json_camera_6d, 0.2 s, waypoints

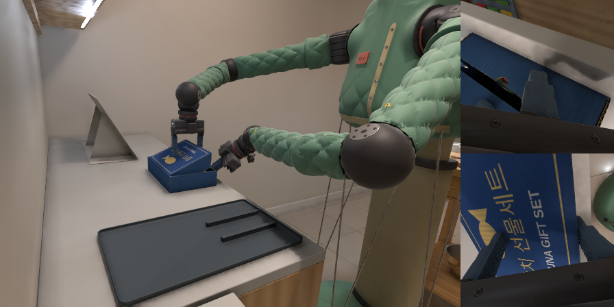R -158 -5 1022, -6 97 25, 86 -8 51, 84. L -72 62 1032, -76 55 34, 13 64 -76, 0. Base. Camera 1204, 5 -97 -25
{"right": {"position": [-0.158, -0.005, 1.022], "rotation": [-0.514, -0.245, 0.822, 0.855, -0.080, 0.512], "gripper": 0.084}, "left": {"position": [-0.072, 0.062, 1.032], "rotation": [0.639, 0.530, 0.558, 0.126, 0.643, -0.755], "gripper": 0.000}, "base": [0.000, 0.000, 0.000]}

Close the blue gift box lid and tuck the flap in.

{"right": {"position": [-0.156, 0.004, 1.026], "rotation": [-0.514, -0.245, 0.822, 0.850, -0.017, 0.527], "gripper": 0.084}, "left": {"position": [-0.073, 0.062, 1.032], "rotation": [0.638, 0.530, 0.558, 0.127, 0.643, -0.756], "gripper": 0.000}, "base": [0.000, 0.000, 0.000]}
